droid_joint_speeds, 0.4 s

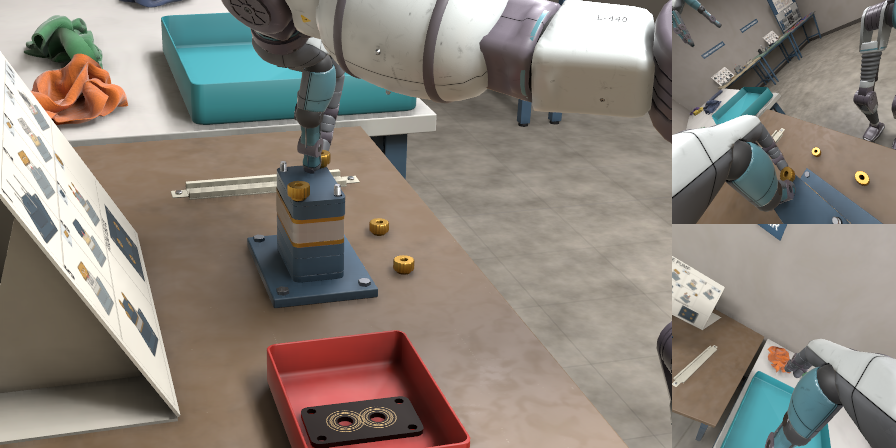R joints 29 106 -4 127 85 -58 42, 545 -429 444, 0 0 -100, 100 0 0, 119, tips 21 -14 152, 30 130 154, 6 130 155. L joints 73 36 -58 83 97 -84 -72, 694 114 134, 1 0 -100, 35 94 0, 7, tips 22 -40 153, 23 -78 154, 9 -56 79. Torso joints 524. Camera 837 1342 585, -12 -91 -40, -99 13 1

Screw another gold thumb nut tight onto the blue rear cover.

[0.00, 0.00, 0.00, 0.01, 0.00, 0.00, 0.01, 0.00, 0.000, 0.000, 0.000, 0.000, 0.000, 0.000, 0.000, 0.000, 0.000, 0.13, -0.16, -0.13, -0.23, 0.08, -0.41, -0.68, 0.93, -0.002, 0.040, 0.010, -0.005, -0.037, 0.010, 0.000, 0.000, 0.000, 0.001]
